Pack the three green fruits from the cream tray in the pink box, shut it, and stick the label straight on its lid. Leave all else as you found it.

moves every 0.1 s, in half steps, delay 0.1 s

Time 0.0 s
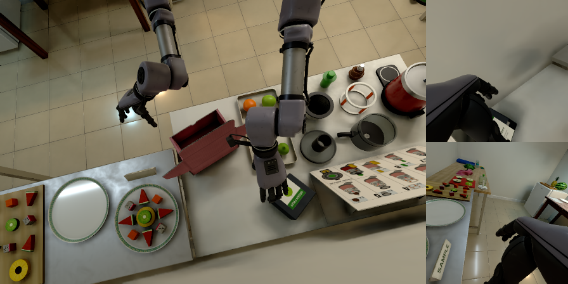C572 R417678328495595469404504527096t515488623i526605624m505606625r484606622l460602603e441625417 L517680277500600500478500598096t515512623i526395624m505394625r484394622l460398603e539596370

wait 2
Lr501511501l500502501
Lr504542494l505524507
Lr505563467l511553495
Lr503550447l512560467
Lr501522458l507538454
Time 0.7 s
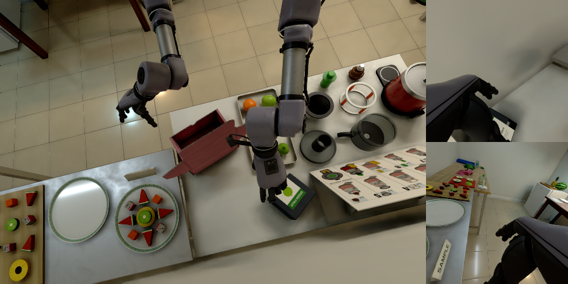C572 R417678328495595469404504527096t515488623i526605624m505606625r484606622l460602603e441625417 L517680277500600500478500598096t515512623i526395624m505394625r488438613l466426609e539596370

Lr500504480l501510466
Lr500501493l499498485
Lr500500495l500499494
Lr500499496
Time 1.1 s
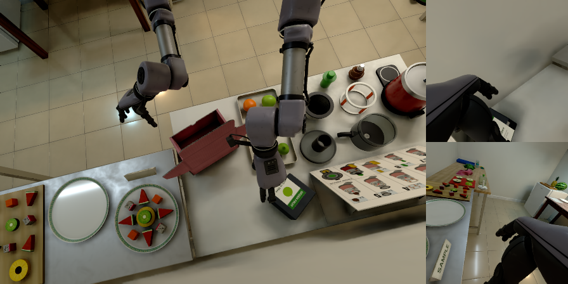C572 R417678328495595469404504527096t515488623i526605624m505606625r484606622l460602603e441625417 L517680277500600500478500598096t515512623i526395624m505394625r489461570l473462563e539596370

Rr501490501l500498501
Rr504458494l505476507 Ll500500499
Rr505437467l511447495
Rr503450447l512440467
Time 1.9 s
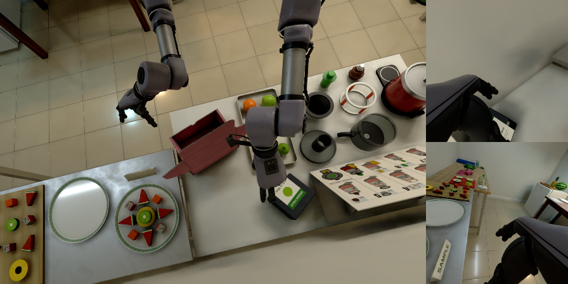C572 R417678328495595469404504527096t515488623i526605624m505606625r489540571l473536566e441625417 L517680277500600500478500598096t515512623i526395624m505394625r489460566l473462560e539596370

R494500494499492497500t500503501i500497501m500496500 L515510499491498501500t500497501i500503501m500504500
R485502482494480494500t500507501i499493501m500493500 L537524495477492501500t500493501i499507501m500507500
R478500476492472493500t500510501i499490501m500490500l500500499 L559534500466490502500t500490501i499510501m500505500
R481498473492468493500t500511501i499490500m500489500 L567532501461492502500t500496500i500505500m500505500
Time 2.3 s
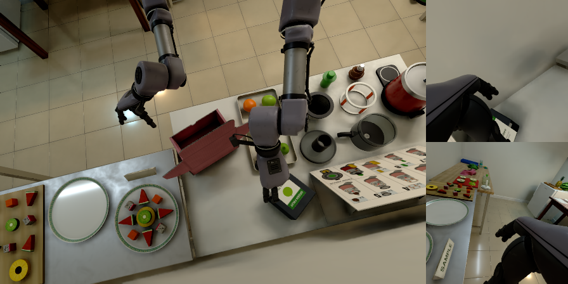C572 R416678326499595468402506521096t515491624i526602626m505603625r489540566l473537560e438625418 L520682276500600493476507597096t515509624i526398626m505398625r489460566l473462560e540599373

R488494473492468493500t500510500i499490500m500489500 L572526506461494502500t500497500i500502500m500505500
R492492474490466493500t500510500i499490500m500489500 L574518511460496502500t500492501i500503500m500505500r500500499l500500499
R495488477490466493500t500511500i499490500m500489500 L575514522461502502500t500498500i500501500m500501500r500499500l500500499
R500488481492468493500t500511500i499490500m500489500 L577508529461506502500m500501500r500500501l500500501
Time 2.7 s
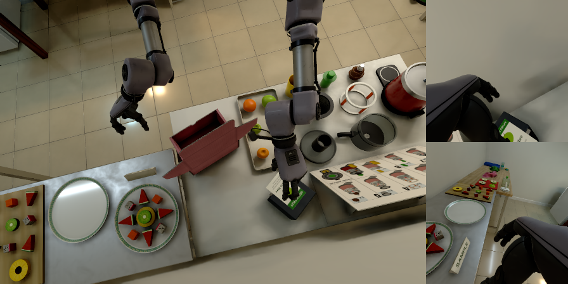C572 R414677320512592463401512498069t515504625i524588626m505589625r489540566l473538560e429623420 L535687276499594466471532590082t515501625i525405626m505404625r489460566l473462559e544610385

R504486480492470493500t500511500i499490500m500489500 L574502532464510501500r500500501l500500501
R506486483492472493500t500510500i499489500m500489500 L564498535468512502500
R507484485493474496500t500509500i499495500m500495500 L559494538472514502500
R511484485493474496500t500503500i499494500m500495500 L559490544475520500500
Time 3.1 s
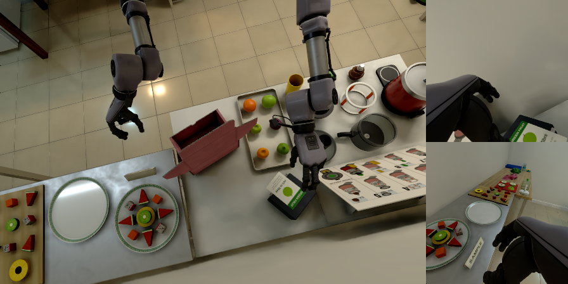C572 R415675317525589462404516475042t515517625i523575626m505575625r489540566l473538560e421621423 L549688281495583444476553581082t515501624i525405626m505405625r489460567l473462560e552617397

R513482485492474493500t500503500 L557490550479524501500
R517480487492470493500t500504499i500496499m500497499 L557488558480530502500
R521478488492470493500t500501500i500499500m500499500 L557486565485532501500
R527474488492468493500t500501500 L558486569489536501500
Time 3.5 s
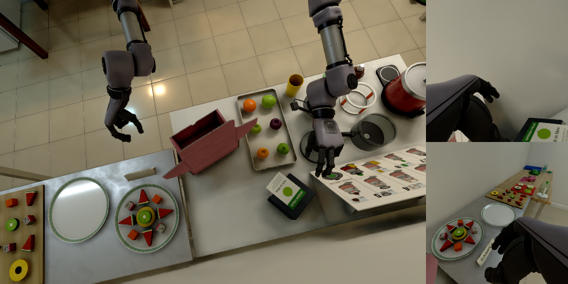C572 R418671314535586463412518456031t515523624i522569626m505570625r489540566l473538560e415619424 L560686291484573433489566574082t515501624i525405626m505405625r489460567l473462560e561622408

R529472488491468495500i500501500 L553486572493538502500
R534472492489468494500 L554488574499538502500
R538472493490468493500 L554488574504538501500
R541470496492468493500 L556488575509536499500
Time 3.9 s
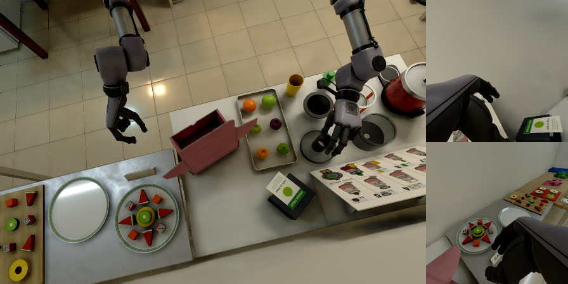C572 R425665311547582467425517436031t515524624i522569625m505569625r489540566l473538560e410616425 L571683306467569436508570571082t515501624i525405626m505405625r489460567l473462560e574622419

R544466495492468493500 L558488575513536498500
R548468501492468493500 L560486576517534499500
R552468502490468493500 L565486578520534498500
R558466504490468493500 L570482577523532495500
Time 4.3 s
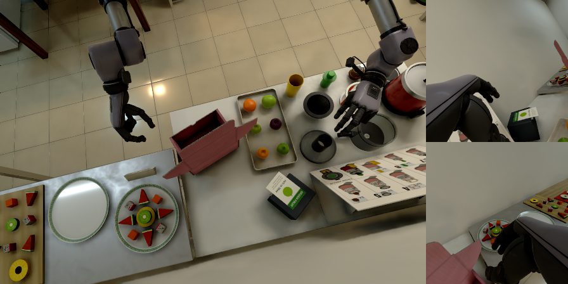C572 R434659311557578474442516420031t515524624i522569625m505569625r489540566l473538560e406614425 L582680323453574452527563573082t515502624i525405626m505405625r489460567l473462560e587619426

R560466504492468491500 L571480573525528495500
R563464506492466491500 L575476573529526495500
R564466510492468493500 L576474571530524493500
R567466513492468493500 L577468567530520491500
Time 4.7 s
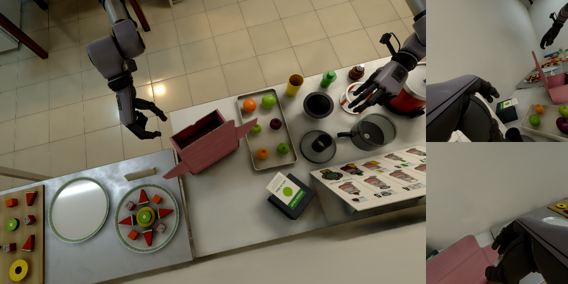C572 R447651313566573484463513408031t515524624i522569625m505569625r489540566l473538560e406615424 L596677340448583477544549575082t515502624i525405626m505405625r489460567l473462560e600613430

R571464514494468492500 L580466566530518491500
R570462516494466492500 L578462563532516491500
R567462520492466491500 L578458559530512491500
R567462521492468493500 L578454559531510489500
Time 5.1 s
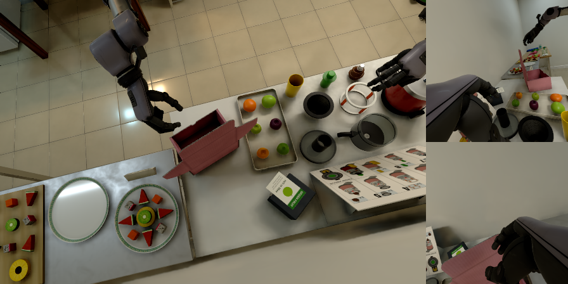C572 R461644316572569496485510402031t515524624i522569625m505569625r489540566l473538560e410617422 L612670354452588502557529577082t515502624i525405626m505405625r489460567l473462560e611605433

R569464522492468493500 L578452557531508487500
R564464523492468493500 L576448552531506487500
R558460523490468493500 L572446550529504488500
R541472517494478494500 L552460536521504492500
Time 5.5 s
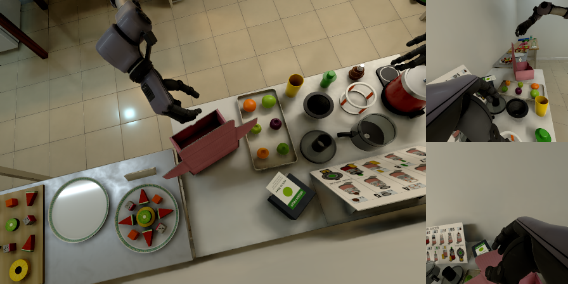C572 R475636321575566509508503400031t515524624i522569625m505569625r489540566l473538560e416620420 L628660367461589524562507578082t515502624i525405626m505405625r489460567l473462560e620596435

R518488508497490497500
L499500502
L496502501500500500500
L500500500
